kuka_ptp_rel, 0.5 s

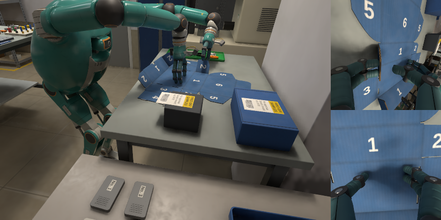R joints 127 39 -94 78 -81 76 -24, 591 -24 870, 14 -3 -99, -2 -100 2, 76, tips 0 -47 145, 12 46 147, -12 46 146. L joints 109 55 -77 56 -47 72 -72, 658 125 905, 0 -64 -76, 0 -76 64, 25, tips 0 21 129, 12 -21 130, -12 -21 131. Torso joints 380. Base. Camera 822 -882 1246, -28 79 -54, 93 35 3

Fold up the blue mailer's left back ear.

R: PTP_REL {A1 -0.04, A2 -0.10, A3 -0.02, A4 -0.12, A5 0.01, A6 0.00, A7 -0.03}
R: GRIP(61.1)
L: PTP_REL {A1 12.61, A2 -13.84, A3 -14.99, A4 -4.24, A5 -13.32, A6 4.75, A7 14.44}
L: GRIP(24.4)
